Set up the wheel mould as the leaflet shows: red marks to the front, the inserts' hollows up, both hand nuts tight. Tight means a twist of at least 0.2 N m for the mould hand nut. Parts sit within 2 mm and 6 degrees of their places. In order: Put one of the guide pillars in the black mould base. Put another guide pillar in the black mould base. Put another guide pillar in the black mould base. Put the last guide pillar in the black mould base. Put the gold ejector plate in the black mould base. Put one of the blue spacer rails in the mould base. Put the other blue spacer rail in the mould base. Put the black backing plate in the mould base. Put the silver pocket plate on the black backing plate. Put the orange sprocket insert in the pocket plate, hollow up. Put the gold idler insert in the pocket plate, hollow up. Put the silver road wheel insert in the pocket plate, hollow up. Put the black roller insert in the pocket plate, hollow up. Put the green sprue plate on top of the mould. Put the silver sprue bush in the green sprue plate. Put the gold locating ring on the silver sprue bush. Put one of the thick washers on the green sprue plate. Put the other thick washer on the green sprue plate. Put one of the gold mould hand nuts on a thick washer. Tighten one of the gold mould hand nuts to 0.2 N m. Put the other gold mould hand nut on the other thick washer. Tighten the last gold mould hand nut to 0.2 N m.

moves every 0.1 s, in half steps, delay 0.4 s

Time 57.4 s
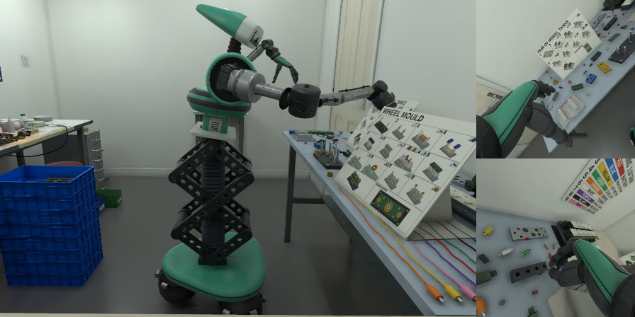C516 R653565527507600493576490436001t515540624i524556625m507555625r490542556l478541551e555526503 L567515688500600500403500525096t515512623i521394624m504394625r487393622l472396602e485517728

R462488543500462500500
R457488538500462500500
R456486534502462502500
R454484532502462502500e474488471
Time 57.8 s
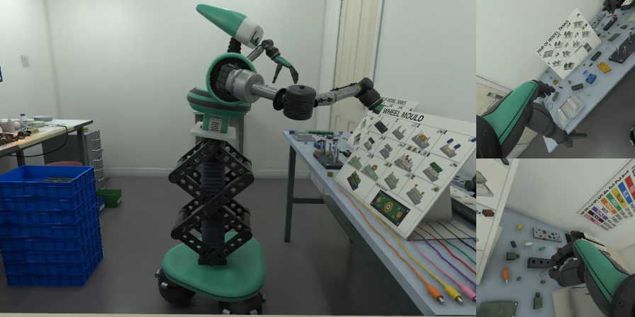C516 R646562538509600495591490460001t515540624i524556625m507555625r490542556l478541551e550526497 L567515688500600500403500525096t515512623i521394624m504394625r487393622l472396602e485517728

R451486531500462500500e472486471
R450486525500462500500
R447484521500462502500
R444484518500462502500
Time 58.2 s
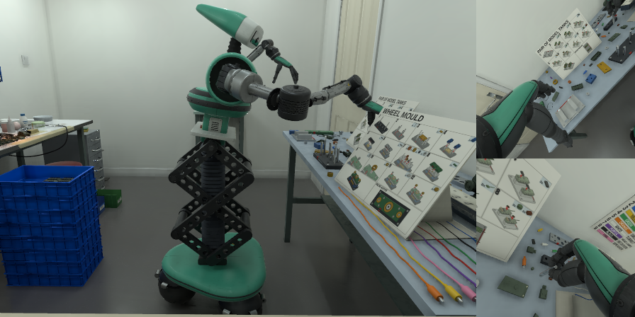C516 R637560546510600498599490487001t515540624i524556625m507555625r490542556l478541551e544525491 L567515688500600500403500525096t515512623i521394624m504394625r487393622l472396602e485518728

R444484516500462500500
R441484512500464500500
R441482510500464502500
R441482510500462502500
